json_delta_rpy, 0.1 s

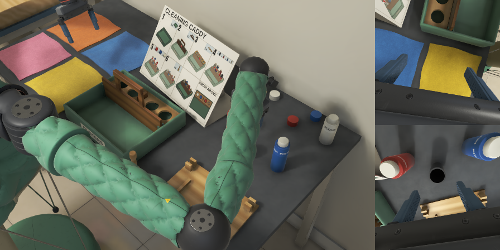R 514 -679 970, 0 0 -100, -24 -97 0, 72. L 584 37 1025, -9 -39 -92, -98 22 0, 110. Base. Camera -372 -985 1929, 59 35 -72, 51 -86 0

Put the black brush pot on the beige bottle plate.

{"right": {"position": {"x": 0.9, "y": 0.5, "z": -13.8}}}
